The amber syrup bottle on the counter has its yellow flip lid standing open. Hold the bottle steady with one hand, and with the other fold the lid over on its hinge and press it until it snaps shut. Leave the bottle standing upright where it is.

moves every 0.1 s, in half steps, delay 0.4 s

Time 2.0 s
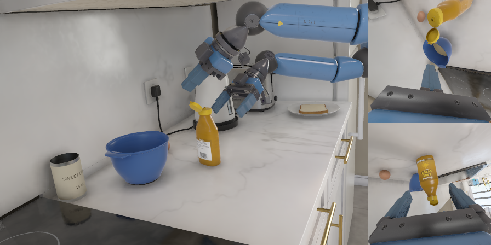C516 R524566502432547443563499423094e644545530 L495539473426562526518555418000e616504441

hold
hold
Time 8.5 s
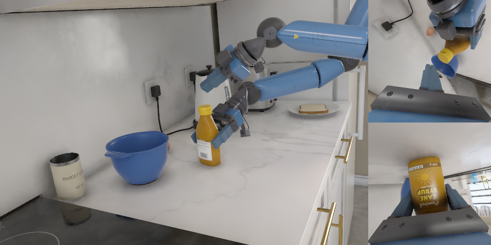C516 R504583485431542441565500424075e622538526 L508544490423557527513556418000e629518448

L518462494500500500540
R502498502 L521466492500500500540
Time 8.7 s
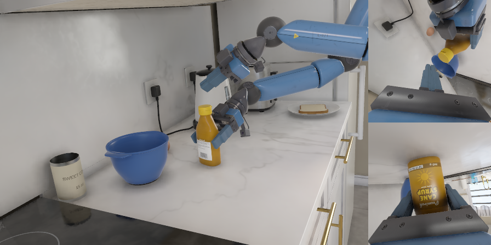C516 R504583485431542441565500424075e622538526 L508543490423557527513556418008e629518448

R513492513 L527470491500500500540
R529486525 L531476489500500500529
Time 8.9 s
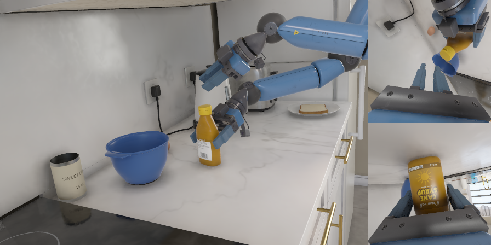C516 R504583485431542441565500424094e622538526 L509539490423557527513556418037e629518448

R551472543 L531480491
R568460556 L527482491
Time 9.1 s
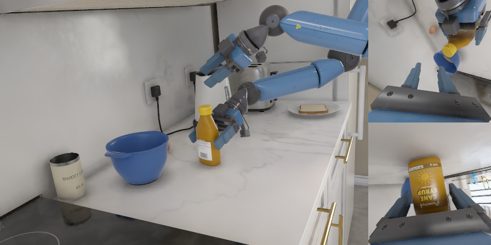C516 R504583485431542441565500424094e622538526 L511535489423557527513556418058e631520447

R575452563 L521488494
R572450561 L514494497
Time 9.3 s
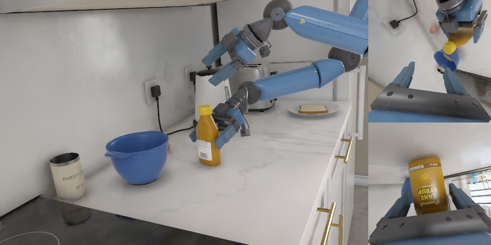C516 R506582487431542441565500424094e626539527 L514532488423557527513556418087e633522446

R557460549 L506498497
R537472532
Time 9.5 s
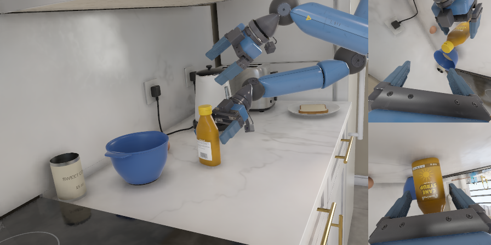C516 R512578493431542441565500424094e635543529 L517530487423557527513556418094e634524446

R518486516
hold
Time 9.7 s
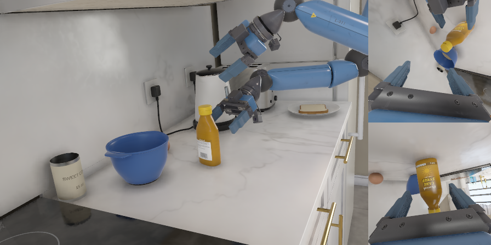C516 R519574498431542441565500424094e639544530 L519529487423557527513556418094e635524445

R500500500 L500500500
hold
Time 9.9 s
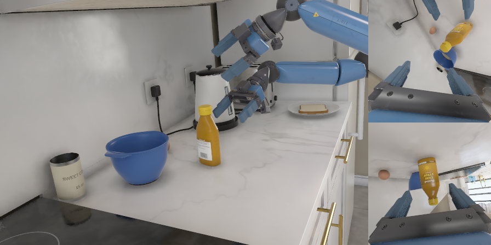C516 R527569505431542441565500424094e647546531 L520529486423557527513556418094e635525445

hold
hold
